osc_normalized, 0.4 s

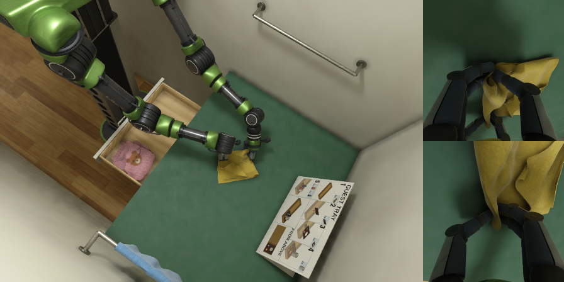R 619 -66 818, 19 -13 -97, 60 -77 23, 3, tips 0 -7 141, 12 12 145, -12 13 145. L 727 15 819, 9 -11 -99, 62 -77 14, 0, tips 0 6 141, 12 -7 144, -12 -9 145. Base. Camera 685 -501 2170, -10 33 -94, 85 51 9

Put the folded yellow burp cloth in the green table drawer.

[-0.001, 0.003, 0.080, -0.001, -0.016, -0.001, 1.00, 0.000, 0.000, 0.000, 0.000, 0.000, 0.000, 0.000, 0.000, 0.000, 0.000, 0.001, 0.077, 0.000, 0.000, 0.000, 1.00, 0.000, 0.000, 0.000, 0.000, 0.000, 0.000, 0.000, 0.000, 0.000, 0.000, 0.000, 0.000]
